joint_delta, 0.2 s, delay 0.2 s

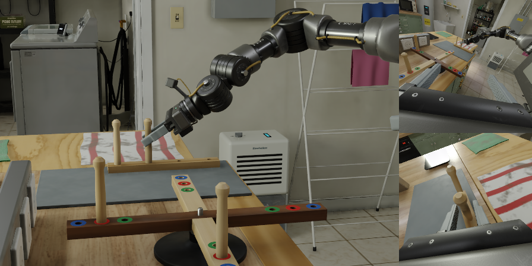R joints 98 67 -121 93 -21 -33 -61, 664 -567 999, 79 -25 -57, -30 -95 0, 34. L joints 37 56 -5 135 -58 20 -88, 423 188 1199, 23 -94 -24, -97 -25 4, 110. Torso joints 768. Camera 1012 909 1389, -30 -92 -24, -95 31 0

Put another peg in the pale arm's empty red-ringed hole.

R458487499474547503487500 L498500500500500500498500 T501
